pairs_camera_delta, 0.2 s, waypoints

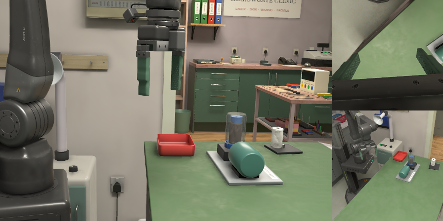R -11 -49 777, -4 98 18, 53 -14 84, 110. Camera 352, 3 -98 -19

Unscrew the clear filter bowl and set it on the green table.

position x=+31 y=-12 z=+41 rotation rx=+0.3 ry=+9.4 rz=+1.4
